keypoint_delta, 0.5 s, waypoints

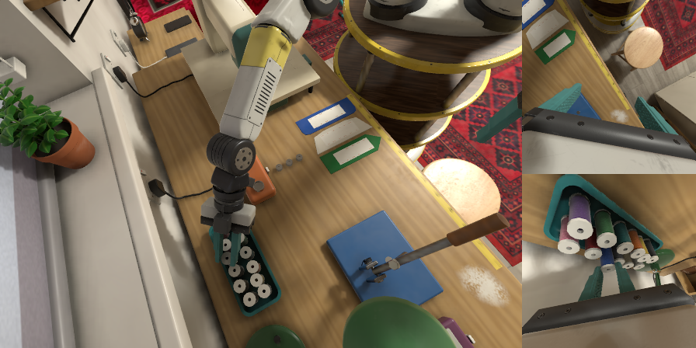R -149 601 50, -17 71 -69, 97 0 -24, 27. L 415 414 221, 0 100 0, 95 0 -32, 110. Camera 686, -10 91 40, 99 11 0

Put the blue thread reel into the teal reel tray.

R506506492504500498495500501 L500500500500500500500500500
